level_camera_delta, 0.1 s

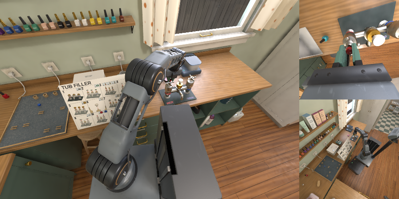R 137 541 602, -4 99 17, 98 0 21, 18. Base. Head -95 52. Camera 739, 0 79 62, 100 0 0

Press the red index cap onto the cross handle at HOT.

R500506500500500500482 B500500500 E501500
